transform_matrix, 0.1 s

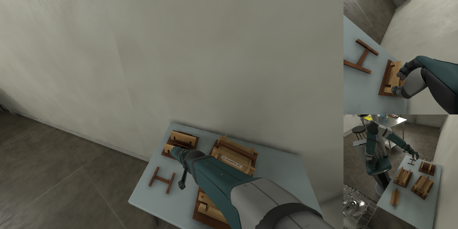R 164 528 1027, 38 9 -92, -30 95 -3, 29, tips 15 25 124, 22 69 125, 4 68 125. Base. Head 65 41. Camera -24 249 1609, 32 68 -66, 90 -43 0
matrix: -0.876 -0.303 0.376 0.164 -0.289 0.953 0.094 0.528 -0.387 -0.026 -0.922 1.027; gripper: 0.029; thumb: 0.015 0.025 0.124; index: 0.022 0.069 0.125; middle: 0.004 0.068 0.125
base: 0.000 0.000 0.000
head: 1.130 0.721

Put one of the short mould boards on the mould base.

matrix: -0.917 -0.227 0.329 0.166 -0.211 0.974 0.084 0.534 -0.339 0.008 -0.941 1.027
